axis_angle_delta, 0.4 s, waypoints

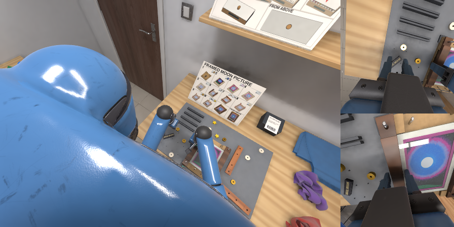R 363 94 48, 0 0 -100, 10 -99 0, 41. L 348 281 124, 24 2 -97, 16 -99 2, 30. Base. Camera 80 46 862, 38 35 -86, 68 -74 0

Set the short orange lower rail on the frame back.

right position: -1.5 -7.1 12.3; rotation: 0.24 -0.47 0.85 23.8
base: 0.0 0.0 0.0
